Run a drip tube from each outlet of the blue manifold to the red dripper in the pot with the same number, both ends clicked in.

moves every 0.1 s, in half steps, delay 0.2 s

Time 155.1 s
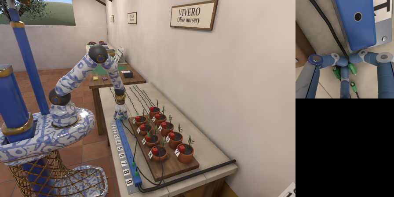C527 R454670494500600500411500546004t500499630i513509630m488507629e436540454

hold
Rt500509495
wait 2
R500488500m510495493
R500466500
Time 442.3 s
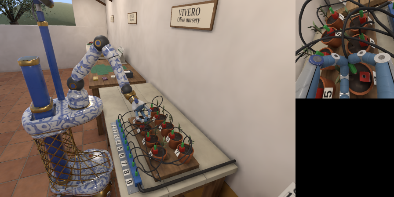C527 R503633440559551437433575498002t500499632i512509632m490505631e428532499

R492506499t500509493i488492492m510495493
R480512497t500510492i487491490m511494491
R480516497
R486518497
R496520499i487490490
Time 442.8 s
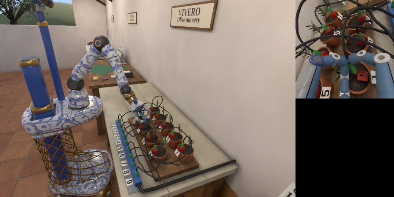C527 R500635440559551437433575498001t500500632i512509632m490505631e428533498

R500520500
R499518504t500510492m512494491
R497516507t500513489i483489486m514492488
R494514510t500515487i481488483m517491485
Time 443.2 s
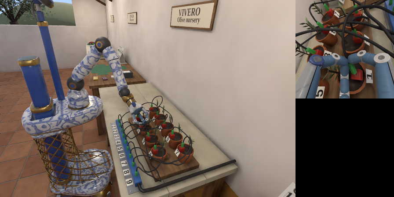C527 R500638439559551437434575498002t500499632i512508632m490505631e431535498

R492510516501498503500t500518485i478487480m519490482
R488510521t500520482i476487477m521490479
R485512522t500522480i474486474m523488476
R484518524m524488475
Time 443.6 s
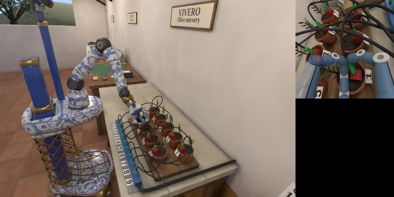C527 R499639440559551437433575498001t500498633i512506632m491503631e430534498

R485522522
R488530519i474487474
R493536512
R493538508
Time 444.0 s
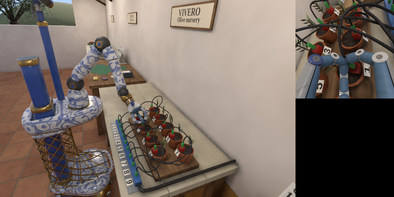C527 R497639444559550437434575497000t500498632i512504631m491503631e430534500

R492536503
R496532500i473492477
R501532498
R500532500
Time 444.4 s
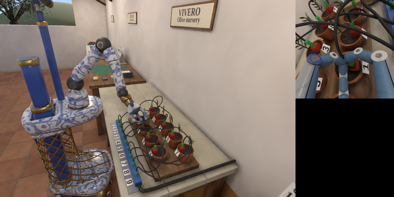C527 R497640444560550437434575497002t500496632i513500630m491501631e431535499

R499532504
hold
R497530503
hold
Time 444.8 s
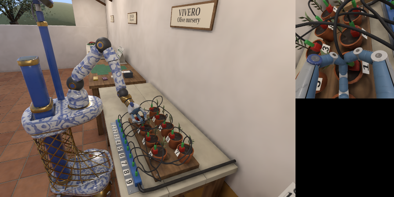C527 R497640444559550437434575497001t500496632i513500630m492501631e431535499

R497532503
R497530503
R497514503
R497492503
R497486503
Rm523488474
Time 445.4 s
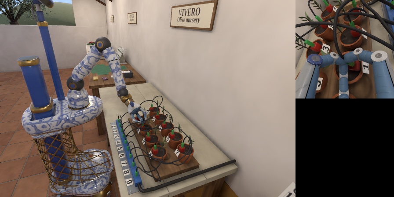C527 R497639444559552438433574498000t500498632i512502630m492503632e429534500

Ri474488476m524487473
hold
hold
R497504501
R497510501i475488477m524486474
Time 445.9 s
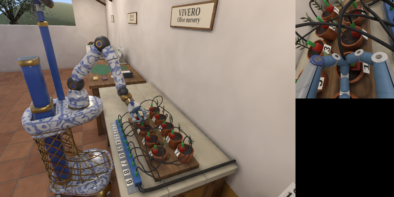C527 R497639444559552438433574498000t500500632i511504630m492505632e429533500

R497506501t500511487i481492484m517490482
R496502500t500492498i496501496m502499494
R495498502t500479501i508508502m490506500
R496494505t500492501i497502503m501502502
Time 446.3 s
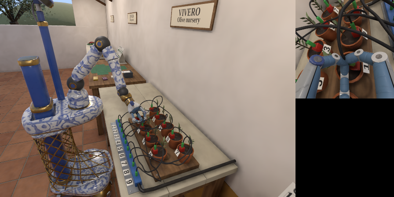C527 R496639444559552438433574498000t500498632i512502630m491503631e429533500

R489488511t500492501i499504503m497504503
R482482519t500494500i503504501m495504501
R477474526t500487501i510508500m489506500
R476466529500502500500t500484501i514508499m486508500
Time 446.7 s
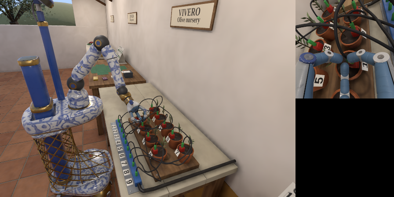C527 R494637447559552438433574498015t500484633i513508633m487508632e426531501

R477452538t500485504i516509506m482510507
R474440556t500485510i516509512m477513513
R471432577t500482512i516509512m467518514
R466436594t500482509i515508508m463518508
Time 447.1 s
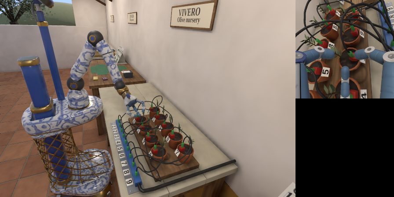C527 R489627454559551437433574498053t500465638i531518639m474518639e414524504

R467454603497504497500m470514502
R465472609493510491500i505503501
R461488612487514489500m496501499
R459496611484514487500m513493500
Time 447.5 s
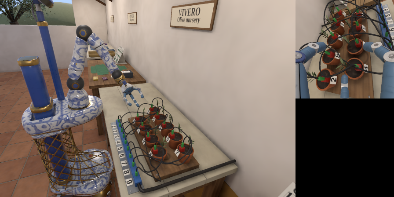C527 R481616477559547434436577498102t500447647i545526647m437535647e400519509

R454500609482516485500m517491500
R448502607481518482500m514493500
R451502610480518479500
R459502613483518478500
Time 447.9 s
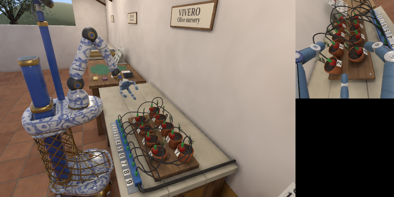C527 R470615503554529421446584494092t500447647i546527647m452527647e406524524

R464502615485516479500
R470502611485516483500
R473502597487512495500
R479502578490508505500
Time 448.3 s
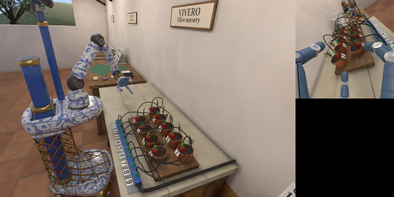C527 R463614524548514413456589490091t500447647i546527647m454527647e410536544

R486500553493504508500
R492500533495500509500
R496500516
hold
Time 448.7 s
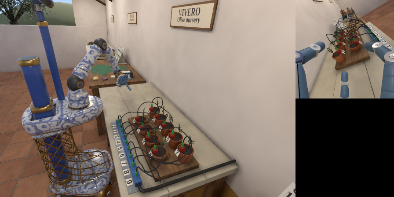C527 R459614537544511411451586487091t500447647i546527647m454527647e410542551

hold
hold
hold
hold
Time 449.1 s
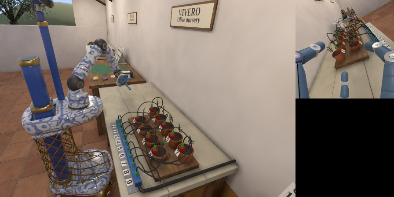C527 R459614538544511411451586486090t500447647i546527647m454527647e410542551

hold
hold
hold
hold
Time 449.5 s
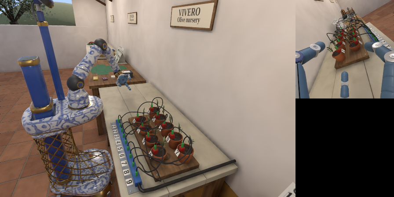C527 R459614538544511411451586486090t500447647i546527647m454527647e410542551

done
